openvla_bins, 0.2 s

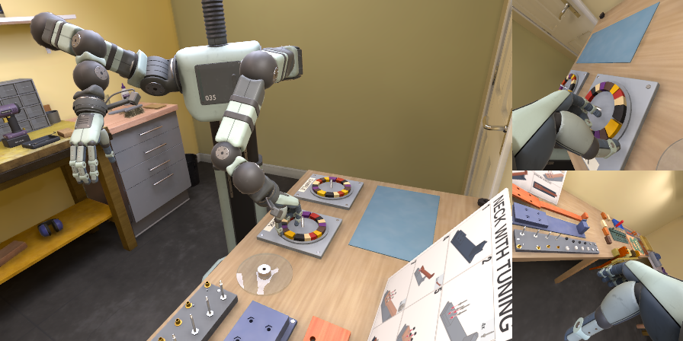R -331 -5 666, 9 90 43, 1 43 -90, 81, tips 13 -10 103, 18 89 104, 3 90 105, -11 90 102. L 84 145 792, 9 90 44, -78 34 -53, 27, tips 13 -11 105, 13 -67 105, 5 -36 62, -8 -34 55. Base. Camera 526, -9 -90 -43

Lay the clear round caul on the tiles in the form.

128 128 128 128 128 128 255 128 128 128 128 128 128 128 128 128 128 128 128 120 129 115 134 179 153 87 128 128 128 128 128 128 128 128 128 128 128 128 128 128 128
